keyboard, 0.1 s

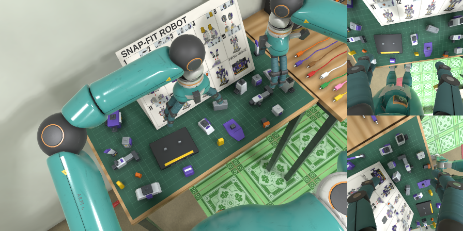R 198 730 540, 0 100 -2, 17 -2 -98, 111, tips 0 -65 146, 12 63 147, -12 63 147. L -28 692 387, 0 100 0, 94 0 34, 126, tips 0 75 145, 12 -74 147, -12 -74 147. Base. Camera 898, -11 88 47, 99 12 0

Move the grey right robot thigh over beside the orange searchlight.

R> a5 f14 w13 k1 x14 thumb 0 2 1 index 0 -6 1 middle 0 -6 1
